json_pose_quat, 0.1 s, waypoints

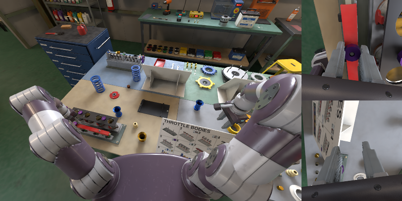R 289 -366 1073, 0 1 -100, 99 12 0, 38. L 377 517 881, 0 0 -100, 88 -48 0, 26. Base. Head 0 52. Camera 16 0 1605, 61 0 -79, 0 -100 0
{"right": {"position": [0.289, -0.366, 1.073], "rotation": [0.002, -0.663, -0.749, -0.002], "gripper": 0.038}, "left": {"position": [0.377, 0.517, 0.881], "rotation": [0.001, 0.861, 0.508, 0.001], "gripper": 0.026}, "base": [0.000, 0.000, 0.000], "head": [-0.001, 0.908]}

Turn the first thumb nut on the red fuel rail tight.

{"right": {"position": [0.289, -0.365, 1.073], "rotation": [0.004, -0.662, -0.750, -0.002]}, "left": {"position": [0.378, 0.518, 0.880], "rotation": [0.000, 0.865, 0.501, -0.001], "gripper": 0.000}, "base": [0.000, -0.001, 0.000], "head": [0.001, 0.908]}
